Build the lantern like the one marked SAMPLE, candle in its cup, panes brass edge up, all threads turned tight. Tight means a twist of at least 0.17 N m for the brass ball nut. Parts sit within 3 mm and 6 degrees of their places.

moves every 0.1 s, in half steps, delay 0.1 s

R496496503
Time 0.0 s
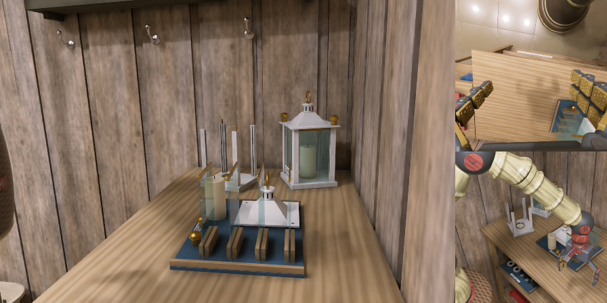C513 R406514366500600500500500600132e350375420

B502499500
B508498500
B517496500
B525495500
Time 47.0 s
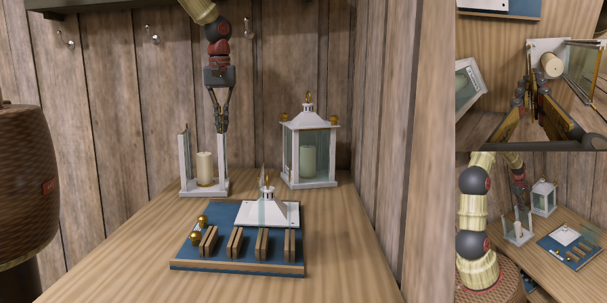C513 R494544516500600500400500507003e424403483

R495534497
R495520497
R495514497500500500520
hold
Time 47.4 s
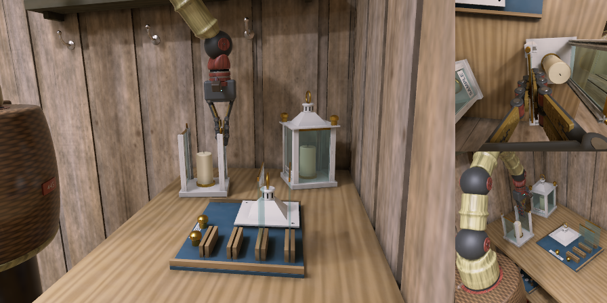C513 R494553516501600500400501507003e427408484

hold
R497498498
hold
R498496499
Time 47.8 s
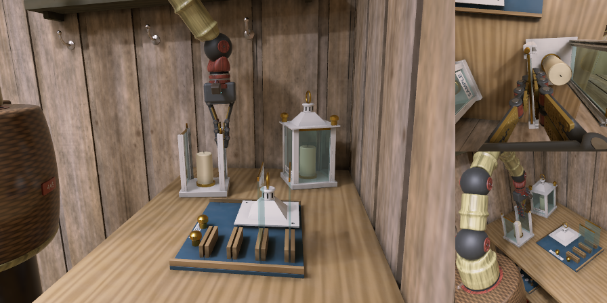C513 R494555516501600500400501507009e427409484

hold
hold
hold
hold
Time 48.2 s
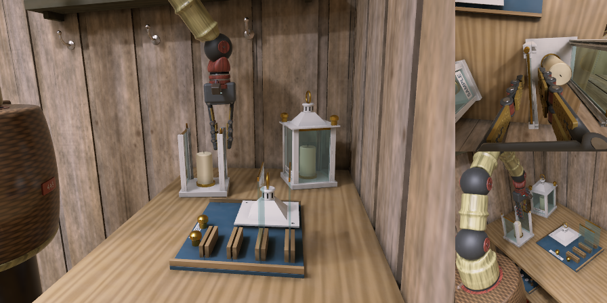C513 R494555516500600500400500507026e427409485

R497484498
R497470498
R499442497
R497422496
R501410494
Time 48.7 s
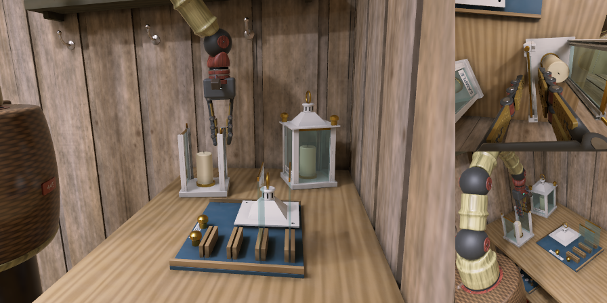C513 R494550516500600500400500507026e425406484

R500418484
R506438460
R511456435500502500500
R517474409500504500500
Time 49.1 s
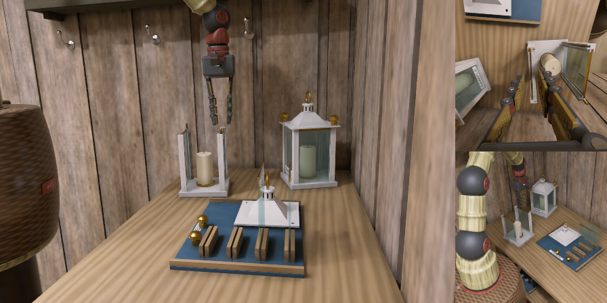C513 R494534513501600500400501507026e420397479

R519482393500504500500
R518490386499504502500
R520492387499504502500
R520496387500504500500
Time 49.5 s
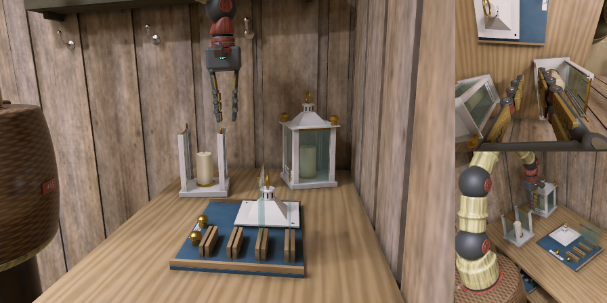C513 R498530493501600500400501509026e420394469

R520498387498504499500
R520498387498504499500
R520500387
R520504387500504500500
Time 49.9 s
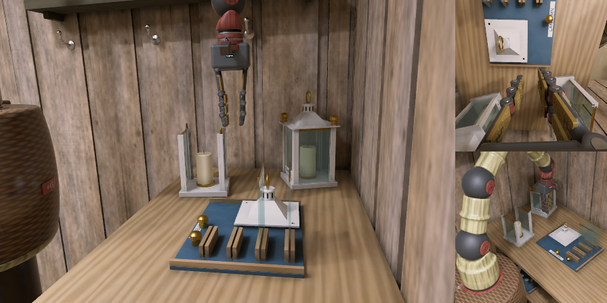C513 R503531470500600500401500512026e422393458

R520508387
R520508387498504499500
R522508388498504499500
R520508387498504499500
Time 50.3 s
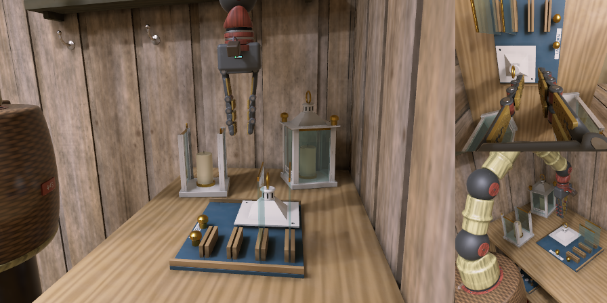C513 R507532448500600501401500514026e425396447

R521508390498504499500
R517508397
R515508408498502499500
R513512427498502499500
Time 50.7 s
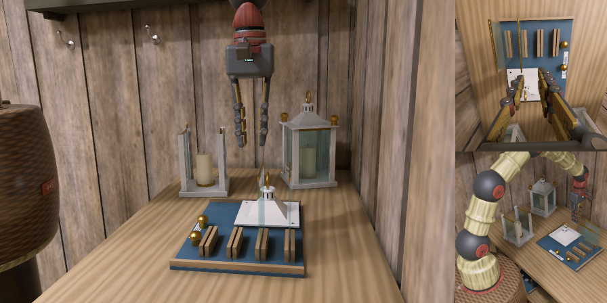C513 R512535426500600500401500517026e429400437

R509518448
R502520471
R500516488
hold
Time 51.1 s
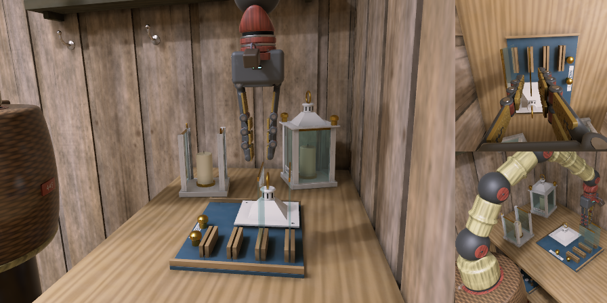C513 R514539414500600500402500518026e432404430

R497500501
hold
Re518506496
hold
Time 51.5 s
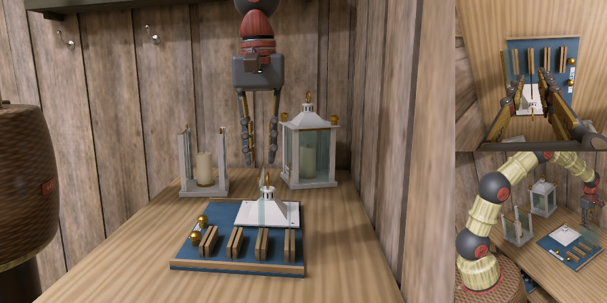C513 R514540414500600500402500518026e432405430

hold
hold
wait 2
R496496503
hold
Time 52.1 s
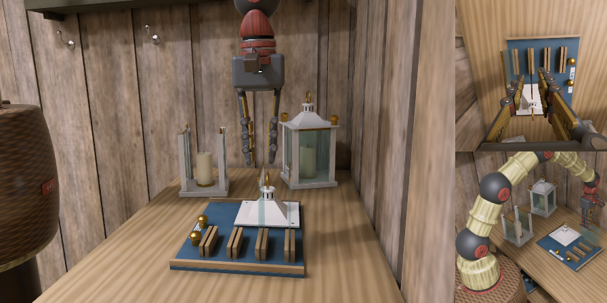C513 R514540414500600500402500518026e432405430

R498496503
hold
hold
hold
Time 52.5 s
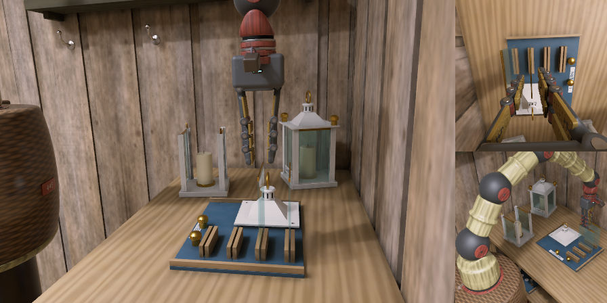C513 R514540414500600500402500518026e432405430

R497510501502502501500
R497526501
R497550501
R497562501
R497560501
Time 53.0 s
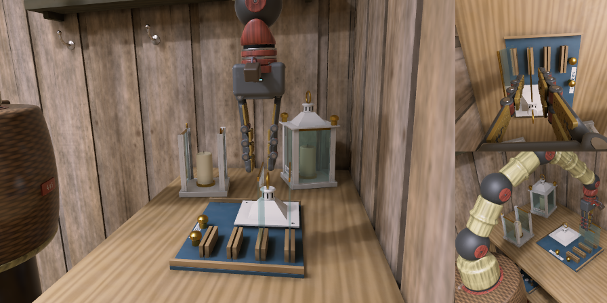C513 R514545414500600500402500518026e435408430

R497546501500500500474
R497528501
R496518500
R497506501
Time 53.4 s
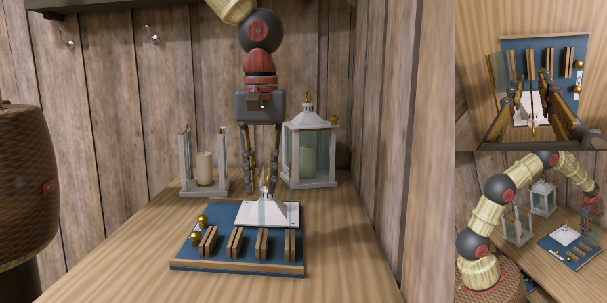C513 R514556414499600501402499518026e438414429

hold
hold
hold
hold
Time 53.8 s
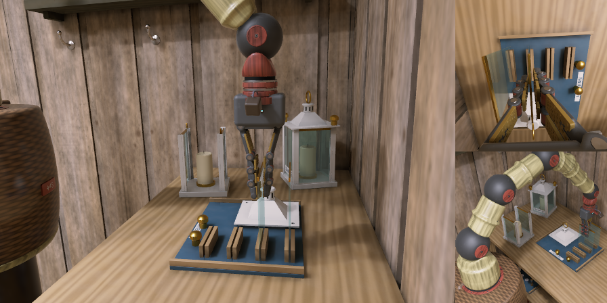C513 R514557414499600501402499518004e439415429

hold
hold
R497484501
R497468501
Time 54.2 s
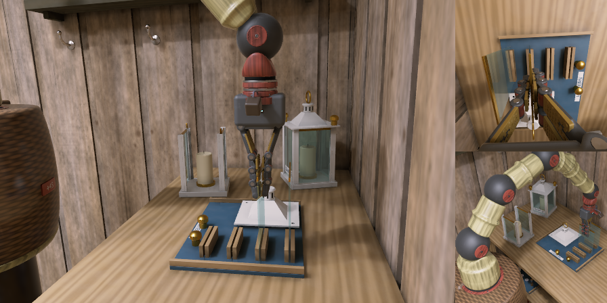C513 R514557414499600500402499518003e439415429

R497440501
R496418507500504500500
R491404527498514499500
R485404551500524500500
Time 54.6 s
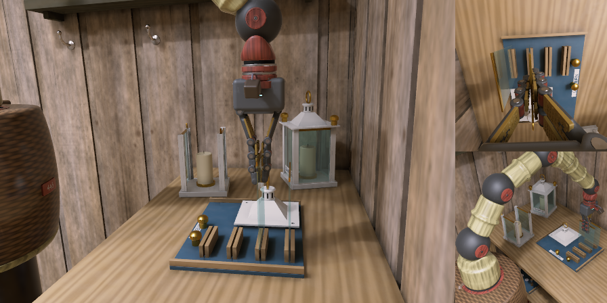C513 R514548415500600501402500519003e435409430

R477412574500530500500
R474420586500532500500
R472430594500534500500
R471434596502534501500
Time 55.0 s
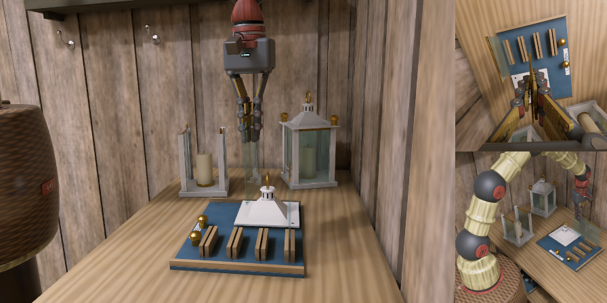C513 R510530428501600500407501537003e426396438

R470438598502534501500
R469440600502536501500
R468444601500538500500
R467450603502538501500
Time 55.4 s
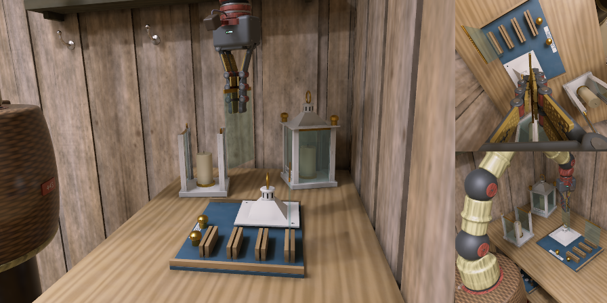C513 R505518447501600500419501558003e418388447

R466454605502536501500
R468458606502536501500
R468462606500538500500
R465466607502538501500
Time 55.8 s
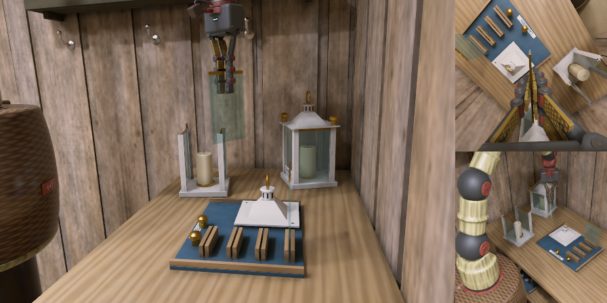C513 R498509469501600499436501577003e410382456

R465470607502538501500
R467474608502540501500
R466478609502540501500
R466484609502540501500
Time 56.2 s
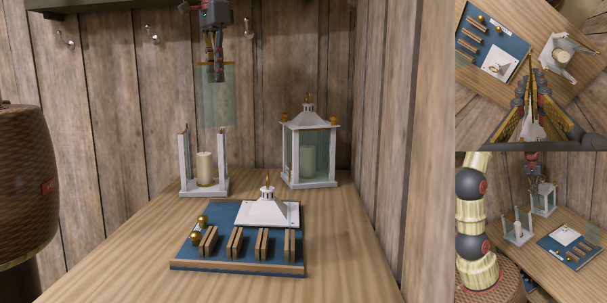C513 R492504491500600499459501591003e405380465

R466486609500538500500
R467488608500538500500
R467490603503536499500
R470494593503534499500
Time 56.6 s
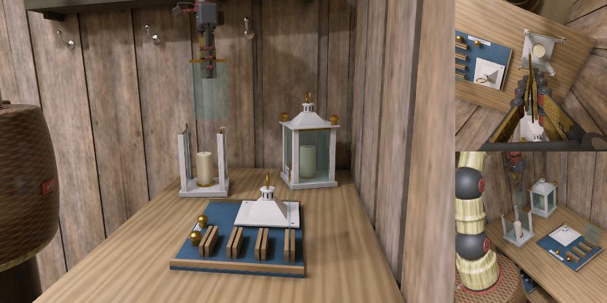C513 R486502513500600498485502599003e403380474

R474504575503526499500
R480510555502518501500
R487516532502510501500
R493514512
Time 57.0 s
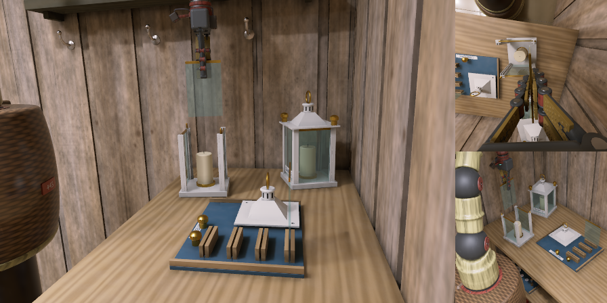C513 R481503530500600499504501600003e402382481

hold
R497498498
hold
hold
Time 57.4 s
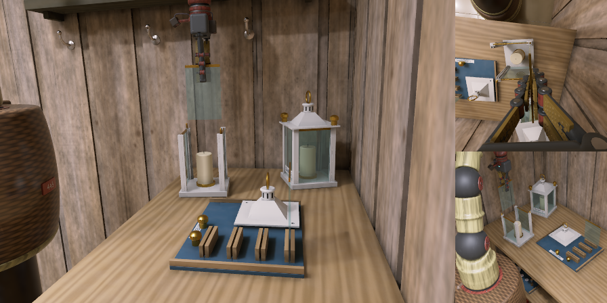C513 R480505532499600500506501600003e403383482

hold
hold
R499496497
R499496493
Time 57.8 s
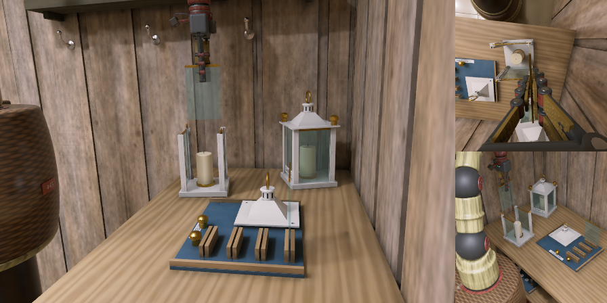C513 R480505532499600499506501600003e403383483

hold
hold
hold
hold
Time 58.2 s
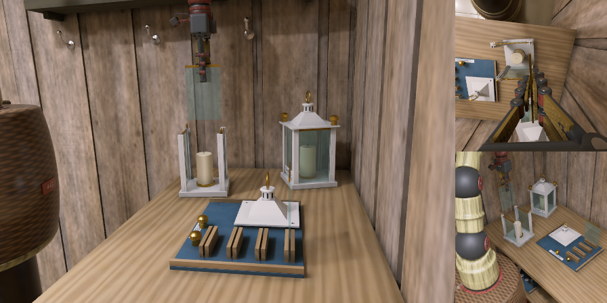C513 R480505531499600500506501600003e403383482

R497506498502502501500
R497516498503502502500
R496522495
R497520496503500502500
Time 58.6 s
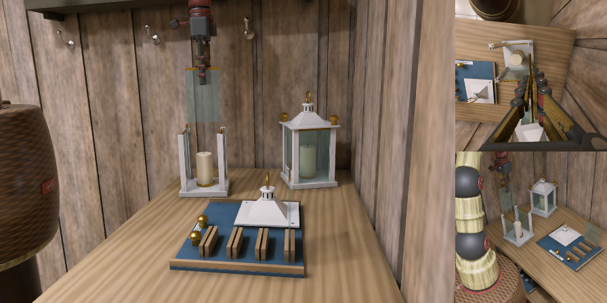C513 R480508532498600501507499600003e404384483

R497516496
R497516496
R495520497
R495528497
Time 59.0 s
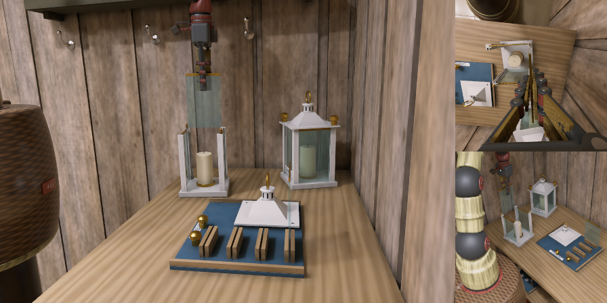C513 R480512531498600502507498600003e406385483

R495554497
R493586496
R486616497
R480628498
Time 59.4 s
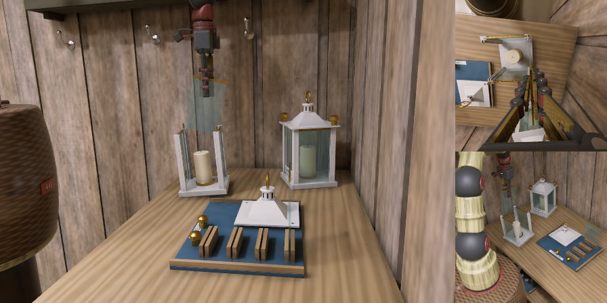C513 R483518531500600502507498600003e409388485

R471642495
R472644496499500502500
R477642496
R503496502500500500500
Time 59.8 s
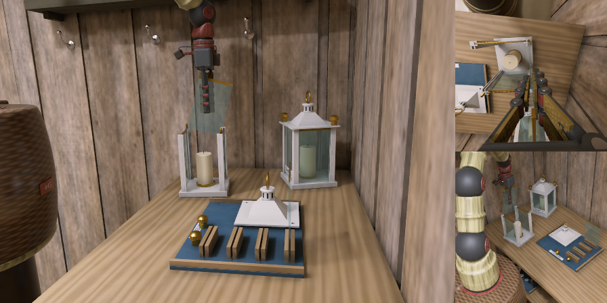C513 R482529532500600502507498600003e413395488

hold
hold
hold
hold
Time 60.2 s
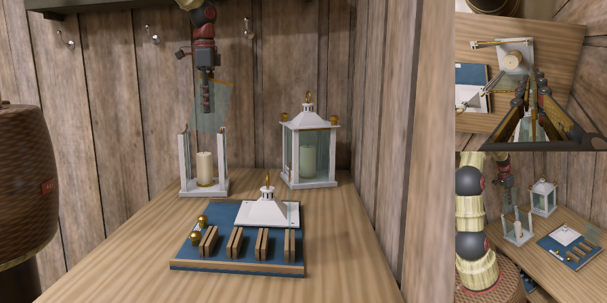C513 R482529532499600500507500600003e413395488

R500492500506500494500
R497488501503498490500
R496480500503498483500
R493474501503498479500
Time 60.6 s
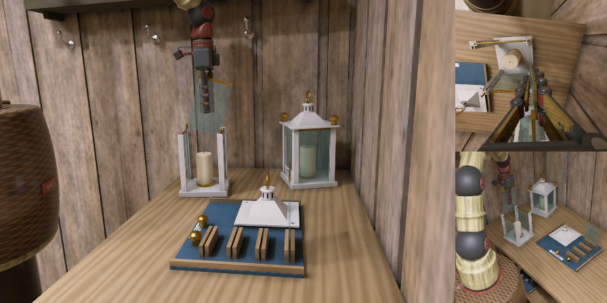C513 R482529532502600501507499600003e412393487

R488472500504498477500
R487472499503498479500
R487474499503498479500
R487476499503498479500
